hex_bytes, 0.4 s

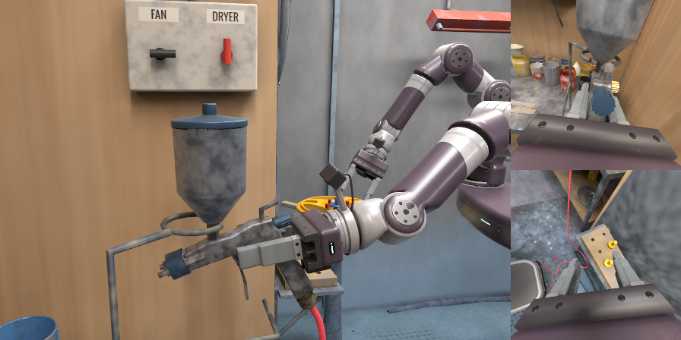R 279 273 1072, -51 73 -45, -86 -46 21, 60. L -14 211 506, -97 16 -16, -16 1 99, 27. Base. Camera 473, 0 19 98, 100 0 0

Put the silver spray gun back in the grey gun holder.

8008008008008008005CE71880C94D800800800FFF800800800
